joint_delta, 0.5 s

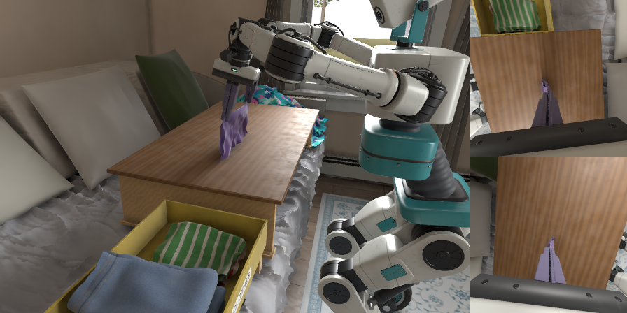R joints 111 27 -98 84 -82 87 -35, 553 -124 900, 21 0 -98, -98 -2 -21, 2. L joints 107 28 -92 86 94 -91 148, 547 128 899, 21 0 -98, 98 1 21, 2. Torso joints 203. Base. Camera 193 1060 1184, 30 -87 -39, -94 -33 2

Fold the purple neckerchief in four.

R482550473652430436606498 L482553466646443561595499 T501 B500500500
